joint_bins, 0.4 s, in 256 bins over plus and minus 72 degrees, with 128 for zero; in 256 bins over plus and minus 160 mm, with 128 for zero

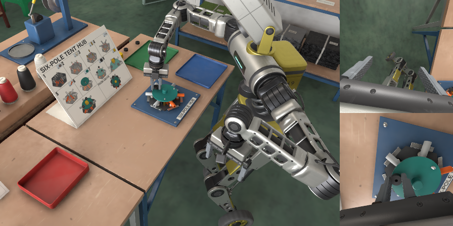R joints 87 55 -98 114 -96 81 165, 396 -217 71, 0 0 -100, -97 26 0, 24. L joints 137 95 -110 128 -75 113 -106, 271 377 240, 0 0 -100, 60 -80 0, 110. Torso joints 387. Base. Camera 558 859 997, -15 -68 -71, -98 18 4

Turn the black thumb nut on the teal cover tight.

128 128 128 128 128 128 128 94 128 128 128 128 128 128 128 255 128 128 128 128
